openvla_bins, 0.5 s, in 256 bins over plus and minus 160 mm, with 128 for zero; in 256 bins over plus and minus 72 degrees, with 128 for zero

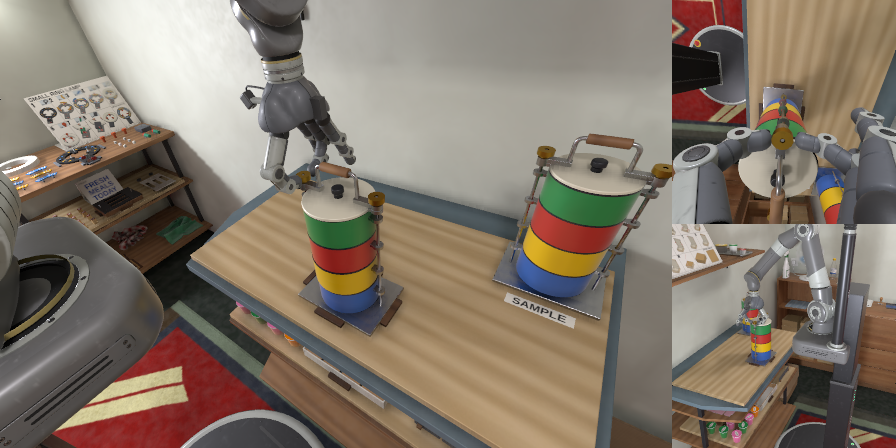R -56 -81 582, 11 78 62, 56 -56 60, 27, tips 0 -27 158, 30 96 176, 0 24 159, -30 105 172. Base. Camera 582, -11 -78 -62

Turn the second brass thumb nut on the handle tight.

127 128 128 120 66 79 36 128 131 129 128 150 113 128 125 128 128 143 116 128 128 128
